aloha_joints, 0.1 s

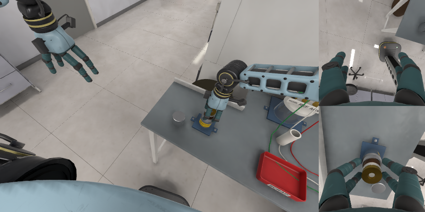R joints 103 22 -122 89 -76 63 61, 494 -92 107, 0 0 -100, -100 2 0, 44, tips 19 -30 131, 19 30 131, -19 30 131, -19 -30 131. L joints 7 115 2 114 -63 88 -67, 378 390 316, 0 0 -100, 0 -100 0, 112, tips 19 66 131, 19 -66 131, -19 -66 131, -19 66 131. Torso joints 787. Base. Camera 123 23 617, 55 17 -82, 29 -96 0
[0.116, 2.008, 0.043, 1.995, -1.107, 1.537, -1.171, 1.00, 0.019, 0.066, 0.131, 0.019, -0.066, 0.131, -0.019, -0.066, 0.131, -0.019, 0.066, 0.131, 1.790, 0.388, -2.133, 1.548, -1.331, 1.107, 1.069, 0.39, 0.019, -0.030, 0.131, 0.019, 0.030, 0.131, -0.019, 0.030, 0.131, -0.019, -0.030, 0.131, 0.787, 0.000, 0.000, 0.000]

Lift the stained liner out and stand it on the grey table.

[0.115, 2.008, 0.044, 1.994, -1.107, 1.537, -1.171, 1.00, 0.019, 0.066, 0.131, 0.019, -0.066, 0.131, -0.019, -0.066, 0.131, -0.019, 0.066, 0.131, 1.790, 0.388, -2.133, 1.548, -1.331, 1.107, 1.068, 0.21, 0.019, -0.018, 0.131, 0.019, 0.019, 0.131, -0.019, 0.018, 0.131, -0.019, -0.019, 0.131, 0.787, 0.000, 0.000, 0.000]
